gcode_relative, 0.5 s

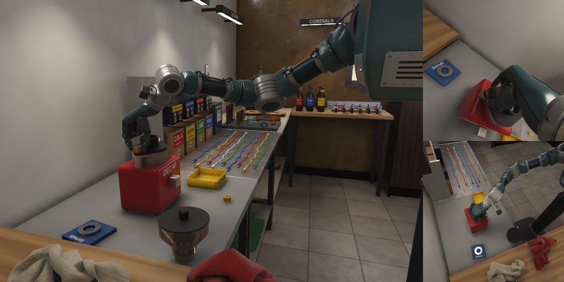R 677 -66 934, 1 0 -100, 100 0 1, 16, tips 18 25 125, 16 66 126, 6 45 62, -10 42 56, -22 42 51. Base. Camera 183 679 1167, 32 -92 -25, -95 -33 -1

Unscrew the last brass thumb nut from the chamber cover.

G91 G1 X0.0 Y-10.9 Z1.1 A0.0 B0.0 C0.0 S15.3
M100 (thumb) -1.4 0.5 0.1
M100 (index) 0.0 1.1 0.0
M100 (middle) 0.0 -0.2 7.5
M100 (ring) 0.1 -0.6 6.1
M100 (little) 0.0 -2.1 4.8
